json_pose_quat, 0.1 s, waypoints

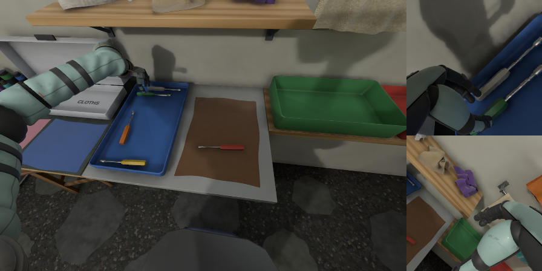R 330 -94 545, 0 0 -100, 100 0 0, 81, tips 13 -10 103, 18 89 104, 3 90 105. L 687 348 53, 0 0 -100, -100 -6 0, 31, tips 13 -17 105, 18 -61 105, 3 -61 105. Base. Head 9 41. Camera 212 13 455, 54 11 -83, 14 -99 -4
{"right": {"position": [0.330, -0.094, 0.545], "rotation": [0.001, -0.707, -0.707, 0.001], "gripper": 0.081, "thumb": [0.013, -0.010, 0.103], "index": [0.018, 0.089, 0.104], "middle": [0.003, 0.090, 0.105]}, "left": {"position": [0.687, 0.348, 0.053], "rotation": [0.001, 0.727, -0.687, 0.002], "gripper": 0.031, "thumb": [0.013, -0.017, 0.105], "index": [0.018, -0.061, 0.105], "middle": [0.003, -0.061, 0.105]}, "base": [0.000, 0.000, 0.000], "head": [0.149, 0.719]}

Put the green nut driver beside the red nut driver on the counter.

{"right": {"position": [0.330, -0.095, 0.545]}, "left": {"position": [0.687, 0.347, 0.040], "thumb": [0.013, -0.016, 0.105], "index": [0.018, -0.062, 0.105], "middle": [0.003, -0.062, 0.105]}, "head": [0.147, 0.720]}
